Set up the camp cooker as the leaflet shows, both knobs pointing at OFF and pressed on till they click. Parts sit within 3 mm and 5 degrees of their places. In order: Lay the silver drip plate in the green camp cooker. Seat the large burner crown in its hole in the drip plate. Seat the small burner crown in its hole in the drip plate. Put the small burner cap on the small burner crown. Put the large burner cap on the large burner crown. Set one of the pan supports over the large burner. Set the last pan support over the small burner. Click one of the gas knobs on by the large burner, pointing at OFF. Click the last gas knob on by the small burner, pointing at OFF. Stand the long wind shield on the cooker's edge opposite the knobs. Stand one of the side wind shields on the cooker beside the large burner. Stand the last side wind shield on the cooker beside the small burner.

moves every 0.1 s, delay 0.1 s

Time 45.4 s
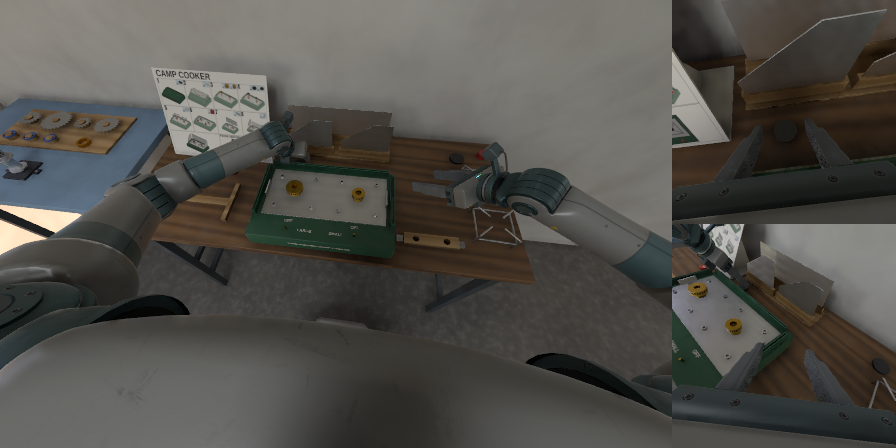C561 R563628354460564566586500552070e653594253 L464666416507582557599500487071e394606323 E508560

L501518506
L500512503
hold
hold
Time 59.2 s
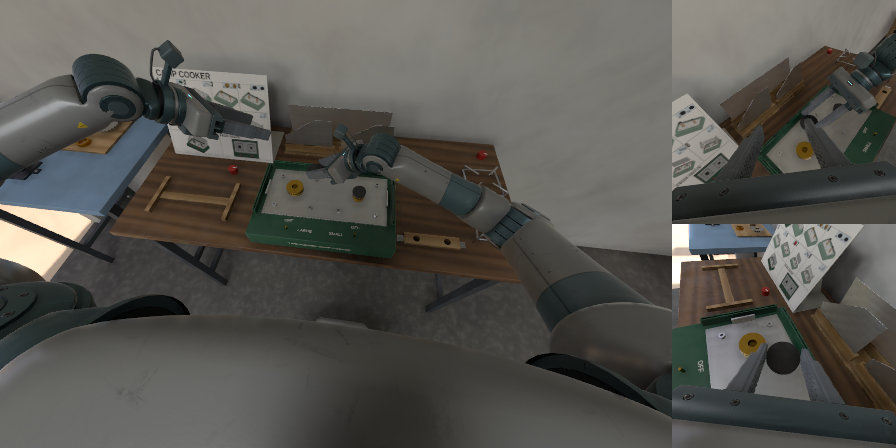C561 R478637373437565542556500583055e594611307 L453596371558564551566500425069e345567289 E508560

R462509484500491501500e474504507
R479509490e485504502
R491506495
hold
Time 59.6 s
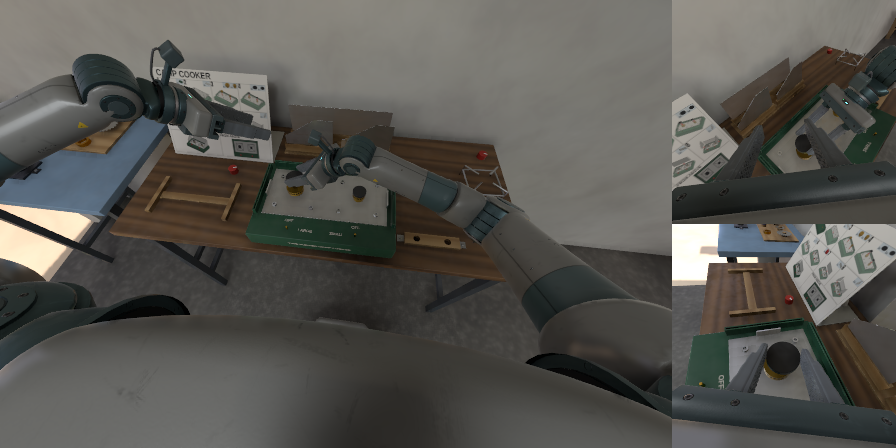C561 R466640368433565536547500588055e588612308 L453596371558564551566500425069e346567289 E508560

hold
hold
hold
R501505498501500500500
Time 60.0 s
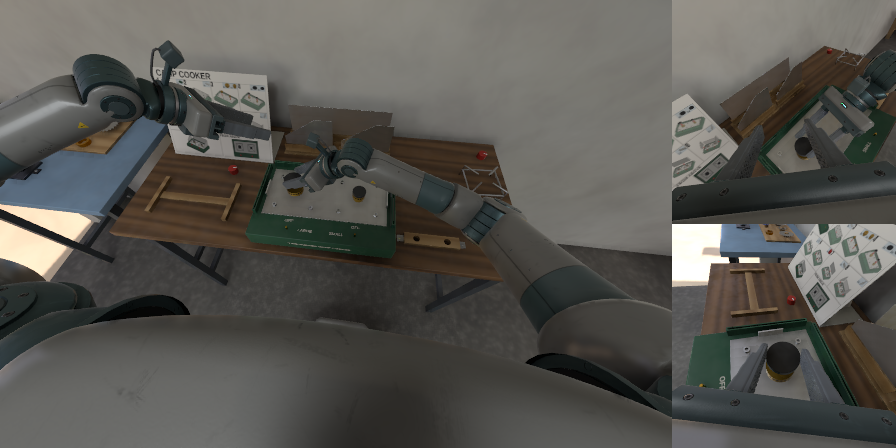C561 R466640368432564536547500588055e587612308 L453596371558564551566500425069e345567289 E508560

R502511497501500499500
R502514497
R501512497
R501510498
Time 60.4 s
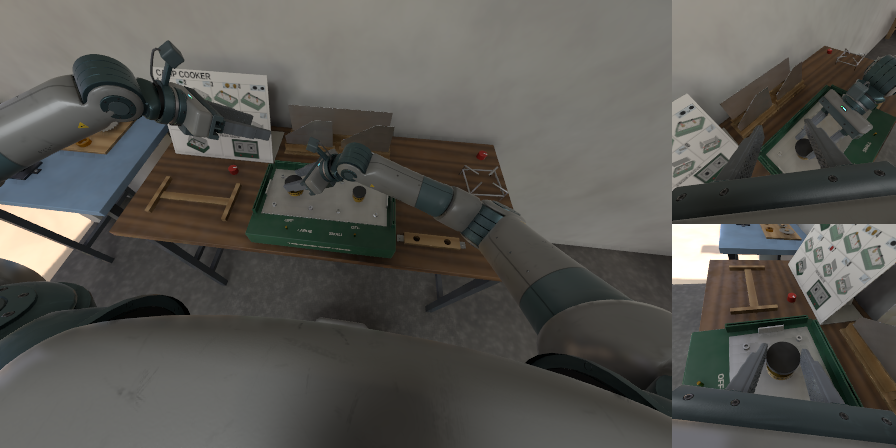C561 R466645368433565536547499588055e587614307 L453596371558564551566500425069e345567289 E508560

R501509498
R501506499
hold
hold
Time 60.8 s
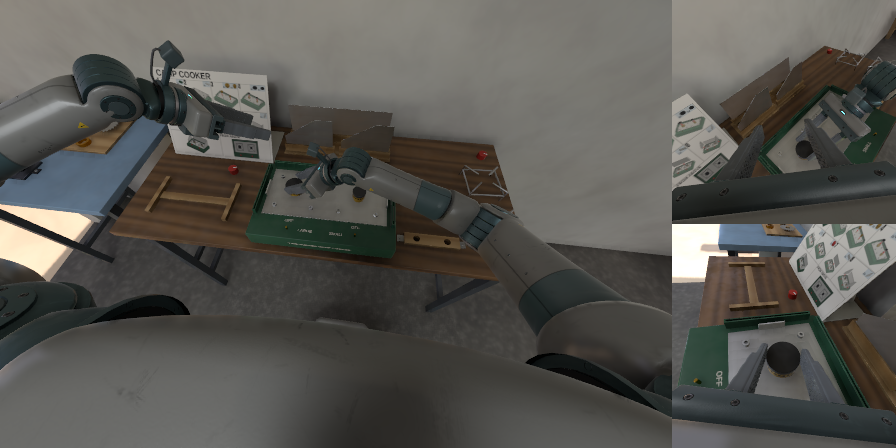C561 R466647368433565536547499588055e587615306 L453596371558564551566500425069e345567289 E508560

hold
hold
R501500499500500500521
hold
hold
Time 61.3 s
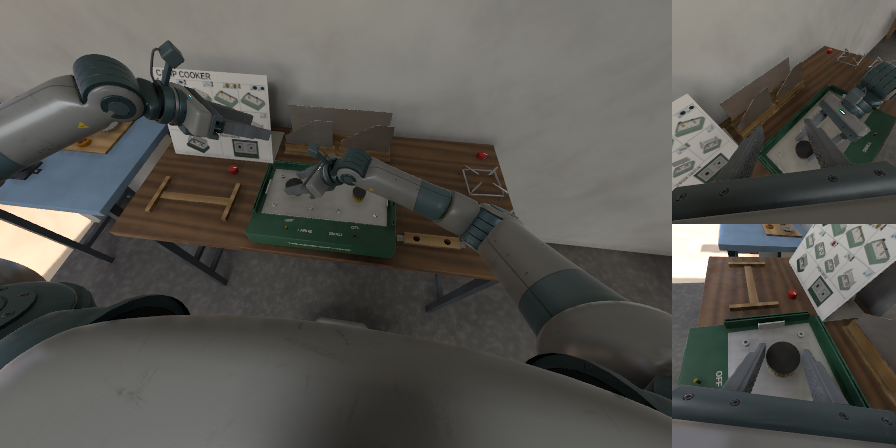C561 R466647368433565536547499588076e587615306 L453596371558564551566500425069e345567289 E508560

hold
R501497498
R505488496
R511477494500500500497
R523467491500501500500
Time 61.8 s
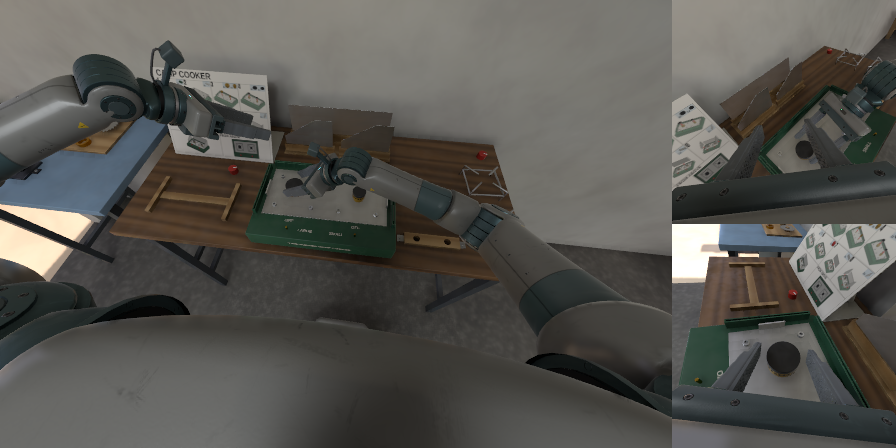C561 R467644367433565536547499588073e588614306 L453596371558564551566500425069e345567289 E508560

R535462488500502499495
R549463487499503499500
R559466485499504498495
R566473484498505498500e555480486
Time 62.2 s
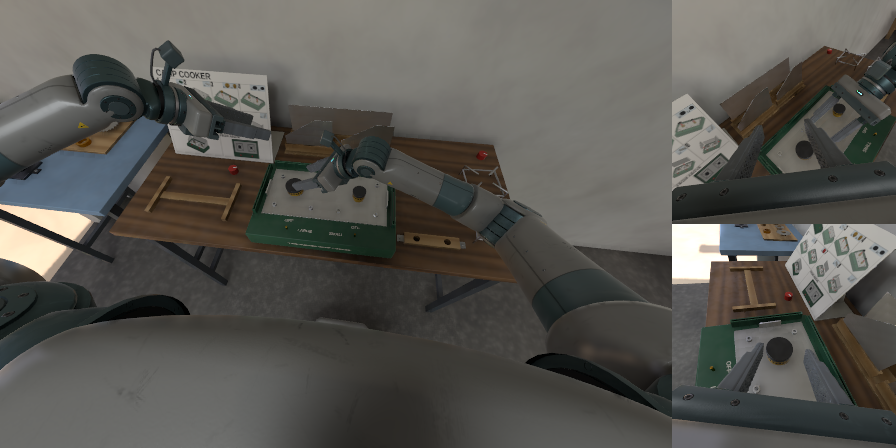C561 R480634363435566538550499587063e599610305 L453596371558564551566500425069e345567289 E508560

R570479483498505497496
R572486483498505497500
R572491484498505497500
R567496485498505498500
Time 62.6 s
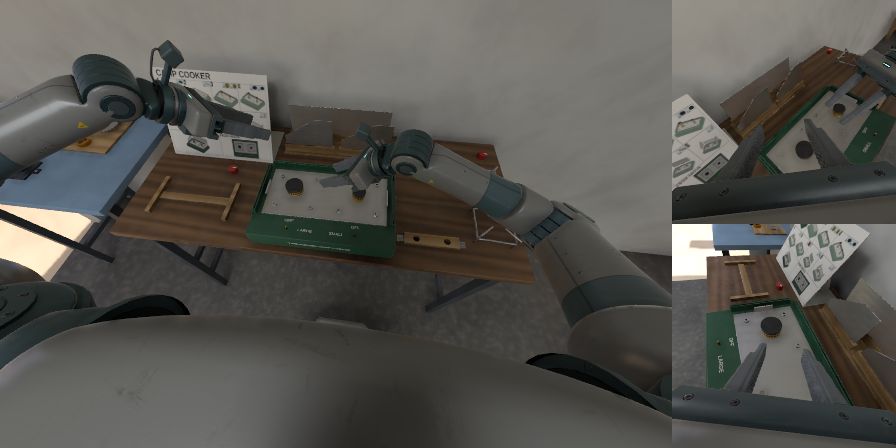C561 R501628358439568540554499584059e617604298 L453596371558564551566500425069e345567289 E508560

R562498486498505498493
R563501485499505498500e547484464
R566502485499505498496
R571503484498506497500
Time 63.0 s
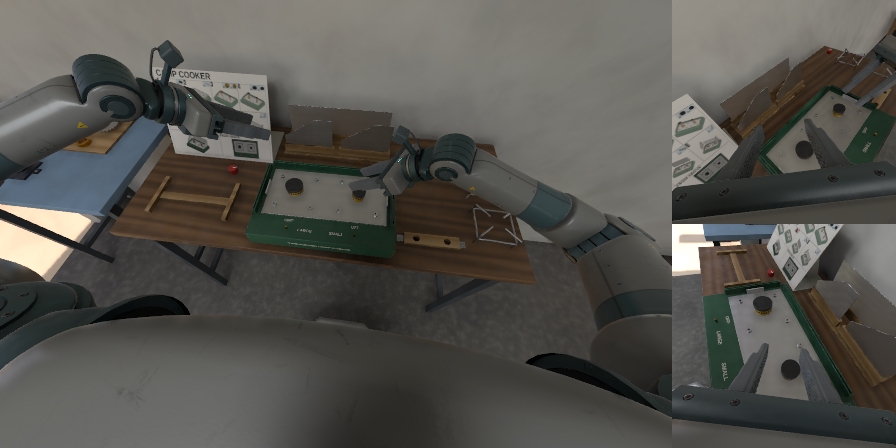C561 R521628354443570542559499581048e632600286 L453596371558564551566500425069e345567289 E508560

R573505483498506497496
R574507482498506497500
R574508482498506498495e543473445
R574509483498506498500e541470444
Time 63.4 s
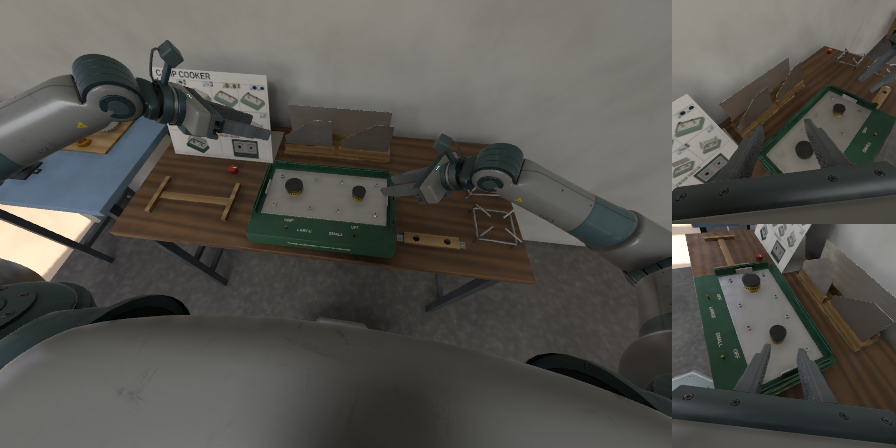C561 R543630349447573545564499577039e647593270 L453596371558564551566500425069e345567289 E508560

R574510483498506498500e537467444
R574510483498506498500
R574511483498506497496
R574511483498506497500
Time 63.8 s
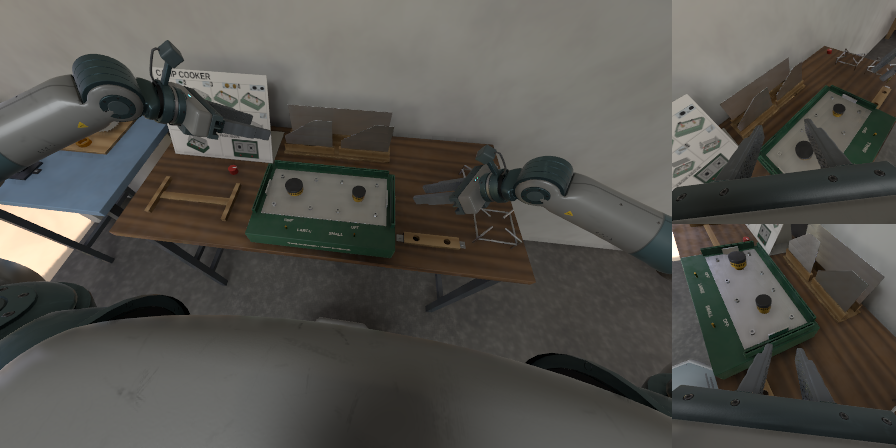C561 R566634344452575546569500572035e658583252 L453596371558564551566500425069e345567290 E508560

R573511483498506497500
R573511483498506498500
R573511483497506498497
R573511483497506498500
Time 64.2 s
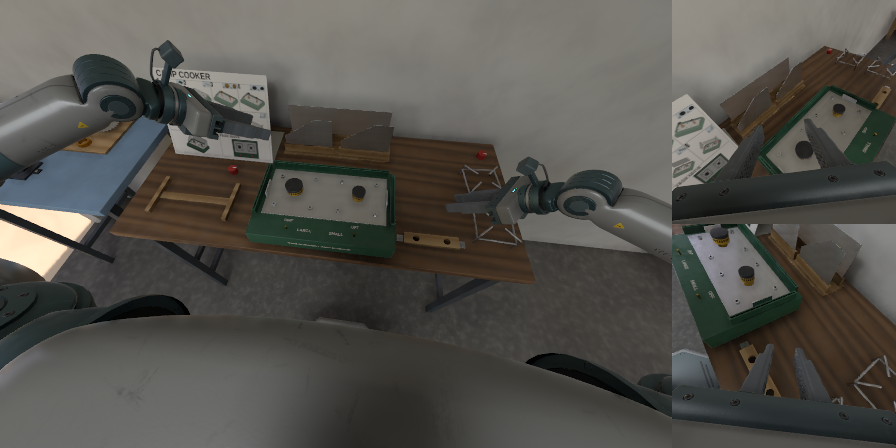C561 R588637339457577547573500568032e663572236 L453596371558564551566500425069e345567290 E508560

R574511483497506498500 L500499499
R574511483498506498500
R574511483498506497500
R573511483498506497500
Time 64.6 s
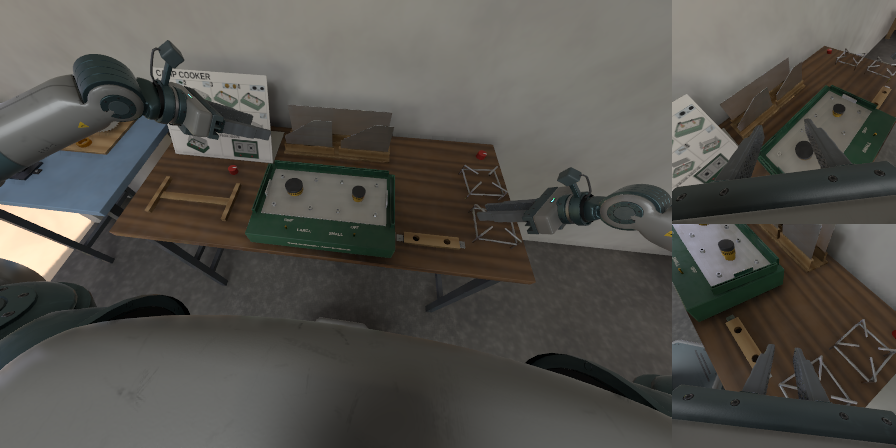C561 R611641333461579548578500563032e665562225 L453596371558564551566500425069e345567290 E508560

R573512483498506497500
R571514484498506498500
R565517486498506498500
R546522492
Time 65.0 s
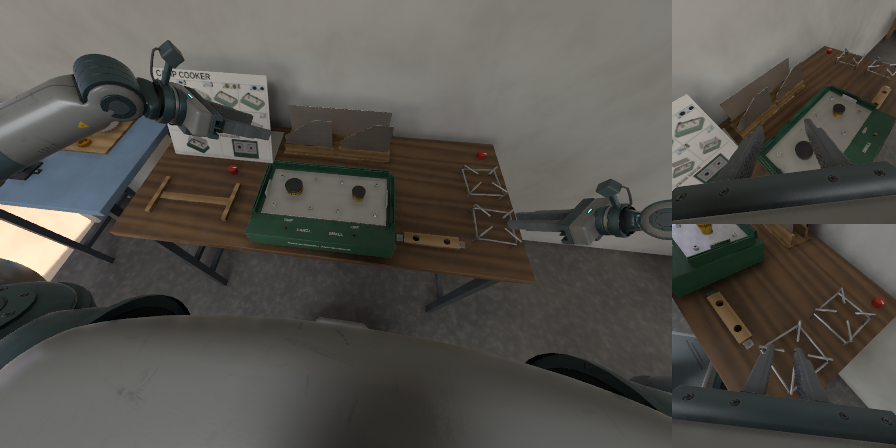C561 R633646329466581548581500558032e666556219 L453596371558564551566500425069e345567290 E508560

R524525499
R509520502
R501513501
R500505500
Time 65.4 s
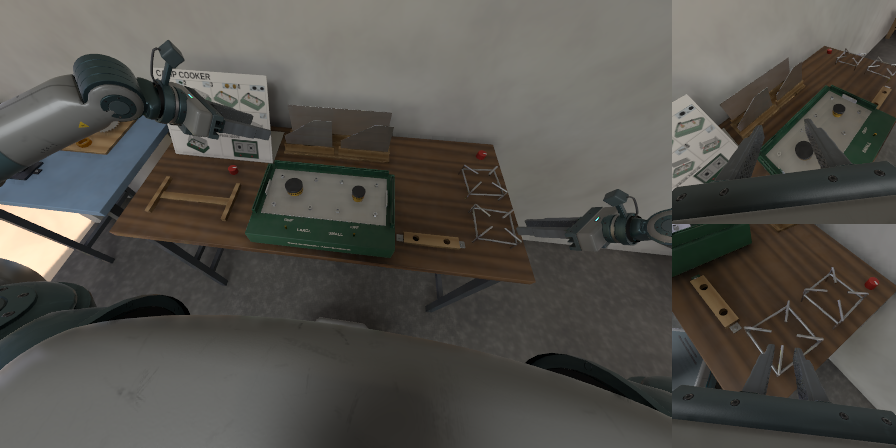C561 R639652328467581548582500557032e665559220 L453596371558564551566500425069e345567290 E508560

hold
hold
hold
hold
hold
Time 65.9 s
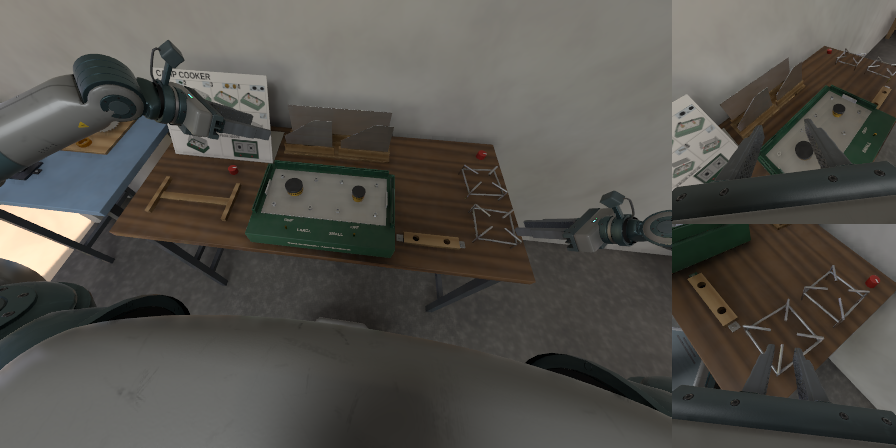C561 R639653328468582548583499556032e665559220 L453596371558564551566500425069e345567290 E508560

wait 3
R496505501499500500500
R494513503
R492520505
R493523505
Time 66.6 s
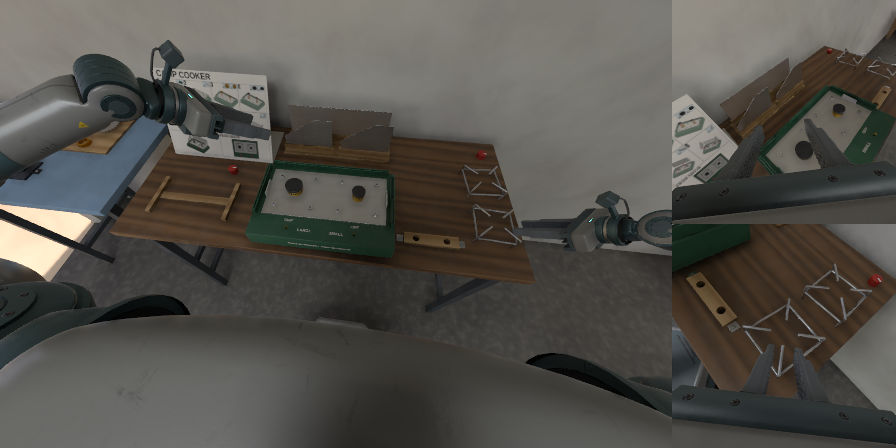C561 R638656329468582547583500556032e665562222 L453596371558564551566500425069e345567290 E508560

R494521505500501500500
R495519504
hold
R498507501
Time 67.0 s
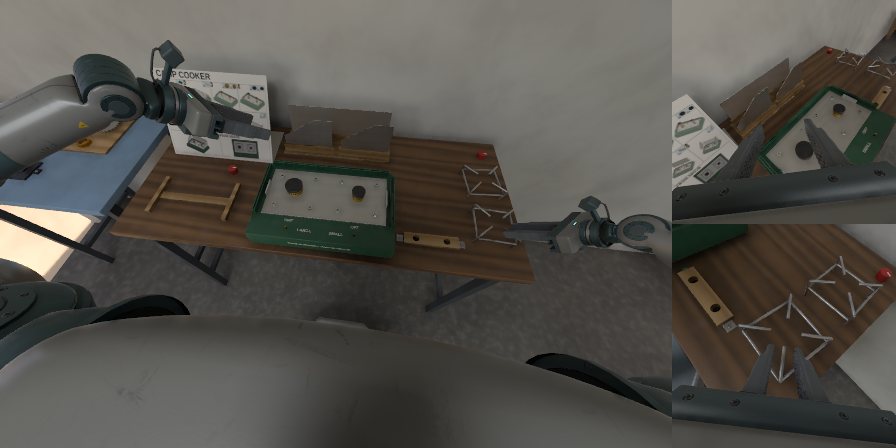C561 R636662331468582547583500556032e665566224 L453596371558564551566500425069e345567290 E508560

hold
R499500500500500499468
hold
hold
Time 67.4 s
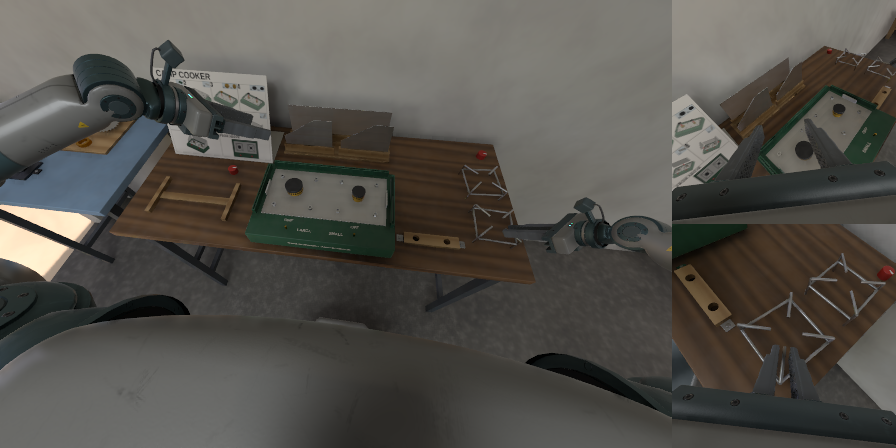C561 R636663331468582547583500556005e665567225 L453596371558564551566500425069e345567290 E508560

R499499499500500500500
hold
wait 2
R500487499
R499474499
